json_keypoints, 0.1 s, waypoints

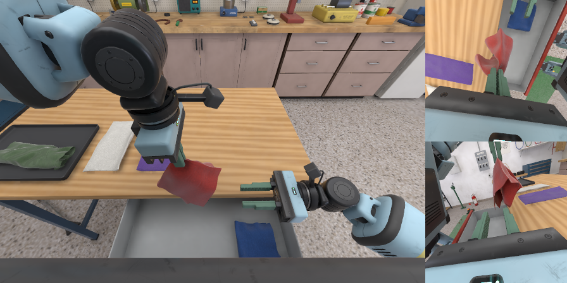R 333 -82 970, 1 100 -5, 100 -1 1, 31. L 365 69 1078, 3 -9 -100, -100 1 -4, 3. Base. Head 0 49. Camera 169 0 1356, 66 0 -75, 0 -100 0
{"right": {"points": [331.8, -201.4, 976.1, 307.4, -81.3, 969.8, 358.7, -81.8, 970.2]}, "left": {"points": [360.7, 79.7, 1197.5, 353.5, 68.7, 1077.6, 376.2, 68.5, 1078.5]}, "base": [0.0, 0.0, 0.000], "head": [-0.001, 0.849]}

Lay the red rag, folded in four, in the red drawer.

{"right": {"points": [312.7, -201.5, 963.6, 287.4, -81.4, 959.8, 338.7, -81.6, 960.2]}, "left": {"points": [341.6, 88.9, 1198.8, 334.0, 72.7, 1079.5, 359.7, 72.5, 1080.6]}, "base": [0.0, -0.1, 0.000]}
